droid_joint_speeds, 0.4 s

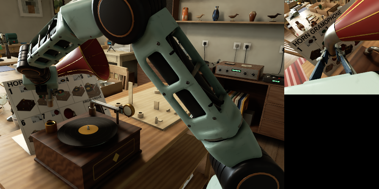R joints -34 33 -33 88 -44 31 -98, 736 -28 1028, 66 -48 -58, -60 -80 -2, 25. Torso joints 250. Base. Camera 7 384 1291, 54 -77 -33, -82 -58 2

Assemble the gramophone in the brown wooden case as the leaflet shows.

[-0.40, 0.23, -0.15, -0.25, 0.17, 0.89, 0.48, 1.00, 0.000, 0.000, 0.000, 0.000]
